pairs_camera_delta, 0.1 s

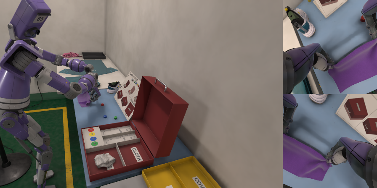R -435 51 1532, -56 81 16, 73 39 56, 0, tips 13 41 125, 23 50 126, 4 49 125, -10 43 56. L -506 -29 1678, -56 81 17, -73 -39 -56, 0, tips 15 -41 125, 24 -50 126, 6 -49 125, -10 -43 56. Base. Camera 806, 10 -89 -44

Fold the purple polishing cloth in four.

R: position x=+18 y=+13 z=+16 rotation rx=-2.0 ry=-2.7 rz=+5.0 thumb thumb_x=+4 thumb_y=+24 thumb_z=-10 index index_x=-3 index_y=-13 index_z=-5 middle middle_x=+1 middle_y=-10 middle_z=-5 ring ring_x=+0 ring_y=+0 ring_z=+0 | L: position x=+17 y=+14 z=+16 rotation rx=-1.9 ry=-3.1 rz=+4.8 thumb thumb_x=+3 thumb_y=-23 thumb_z=-9 index index_x=-4 index_y=+13 index_z=-5 middle middle_x=-1 middle_y=+10 middle_z=-6 ring ring_x=+0 ring_y=+1 ring_z=+1 | base forward=+0 left=+0 turn_left=+0.0
